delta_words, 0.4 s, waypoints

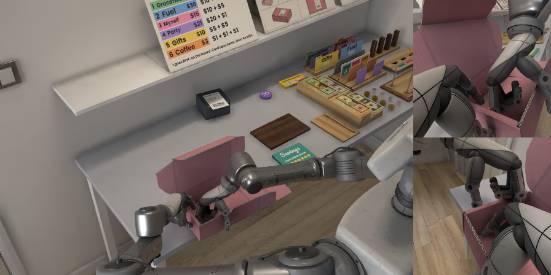R -12 1167 962, 6 90 -44, -95 19 26, 47, tips 11 6 133, 16 93 136, 7 47 80, -11 44 71. L -82 1139 988, 43 88 21, -10 28 -96, 29, tips 13 -18 134, 16 -80 136, 6 -47 80, -11 -44 71. Base. Camera 1198, -2 63 77, 100 3 0

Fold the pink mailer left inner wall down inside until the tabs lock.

R left 5 up 2 near 4 ccw 1 tipleft 1 open 8t500501500i506520498m500500500r500500500 L right 7 down 1 away 2 tipright 1 close 17t503482497i500500500m500500501r500500500 B500500500
